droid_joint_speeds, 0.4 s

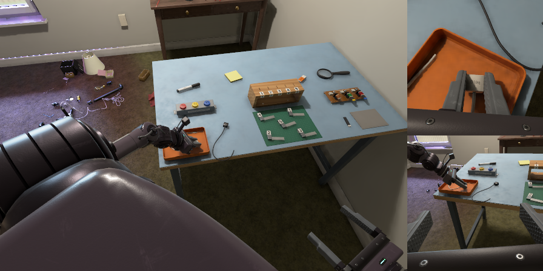R joints 17 64 -55 108 -17 28 -142, 415 -76 269, 24 94 -23, 97 -25 -2, 110. L joints -11 37 2 68 -30 -3 -155, 473 446 31, 67 -15 -73, -21 -98 0, 21. Torso joints 916. Camera 107 51 818, 43 41 -81, 69 -72 0

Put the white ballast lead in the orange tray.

[0.00, 0.00, 0.00, 0.00, 0.00, 0.00, 0.00, 0.00, 0.05, -0.02, -0.05, -0.08, 0.03, 0.01, -0.01, 1.00, 0.000]
